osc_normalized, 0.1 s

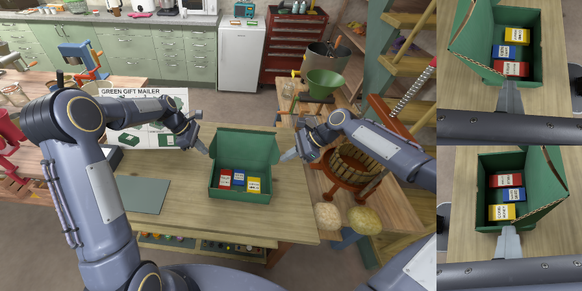R 548 -132 188, -5 57 -82, 100 9 0, 0. L 526 165 187, 3 -57 -82, -100 -5 0, 0. Base. Head 11 47. Camera 52 16 740, 67 14 -73, 20 -98 0

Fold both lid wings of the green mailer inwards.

[0.021, -0.089, 0.000, 0.012, 0.003, 0.031, 0.27, 0.008, 0.089, -0.002, -0.012, -0.003, -0.032, 0.27, 0.000, 0.000, 0.000, 0.000, 0.000]
